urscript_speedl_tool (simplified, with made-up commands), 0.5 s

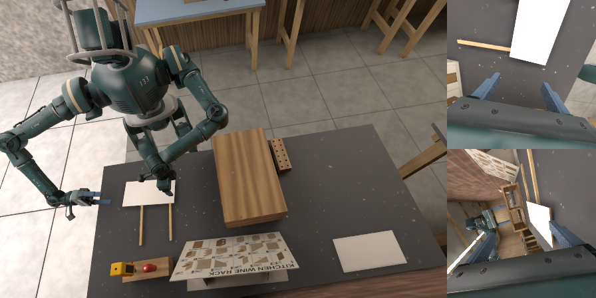R -643 1004 314, 99 17 3, -17 99 -1, 110. L -314 956 357, -1 100 -1, -6 1 100, 85. Base. Camera 1105, -7 87 48, 100 8 0

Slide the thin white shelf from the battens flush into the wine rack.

right: speedl(in_tool([0.002, 0.024, 0.046, 0.00, -0.02, 0.00]), a=5)
right: rq_move(0)
left: speedl(in_tool([-0.006, 0.001, 0.123, 0.00, 0.00, -0.02]), a=5)
left: rq_move(58)
set_base([0.000, 0.000, 0.000])
